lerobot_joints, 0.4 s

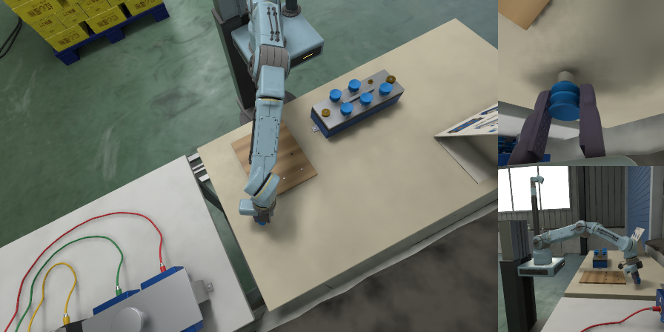R joints 21 71 -19 43 6 58 -22, 746 -347 34, 28 -15 -95, 49 87 1, 27. Torso joints 540. Base. Camera 899 -348 837, -40 3 -92, 42 90 -15
{"j1.pos": 20.5, "j2.pos": 70.5, "j3.pos": -19.0, "j4.pos": 43.3, "j5.pos": 6.1, "j6.pos": 58.3, "j7.pos": -21.7, "grip.pos": 38, "t1.pos": 540.1, "forward.pos": 0.0, "left.pos": 0.0, "turn_left.pos": 0.0}

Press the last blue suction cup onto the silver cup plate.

{"j1.pos": 14.6, "j2.pos": 56.6, "j3.pos": -19.1, "j4.pos": 62.6, "j5.pos": 6.6, "j6.pos": 52.6, "j7.pos": -20.3, "grip.pos": 33, "t1.pos": 540.2, "forward.pos": 0.0, "left.pos": 0.0, "turn_left.pos": 0.0}
